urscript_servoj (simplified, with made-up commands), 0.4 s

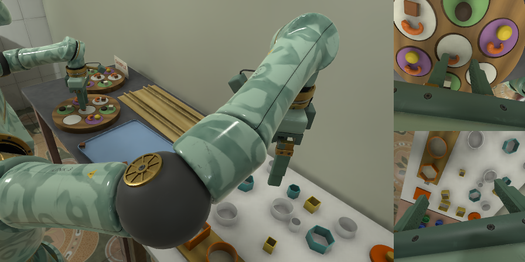R joints 155 62 -125 79 -120 134 -167, 497 -470 295, 0 0 -100, 77 64 0, 110. L joints 63 62 -46 121 127 -133 -116, 442 307 63, 0 -1 -100, -59 -81 1, 35. Torso joints 217. Base. Camera 117 -653 634, 56 58 -59, 74 -67 5
right: servoj([2.7097, 1.0745, -2.1861, 1.3798, -2.0953, 2.3451, -2.9164])
right: rq_move(0)
left: servoj([1.1067, 1.0792, -0.8032, 2.1192, 2.2212, -2.3155, -2.0305])
left: rq_move(175)
set_torso([0.217])
set_base([0.000, 0.000, 0.0000])

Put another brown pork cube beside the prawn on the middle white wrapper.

right: servoj([2.7094, 1.0748, -2.1862, 1.3790, -2.0951, 2.3448, -2.9172])
left: servoj([1.3182, 0.8732, -1.0456, 2.1796, 2.2698, -2.3610, -1.6339])
left: rq_move(205)
set_base([0.000, 0.000, 0.0001])
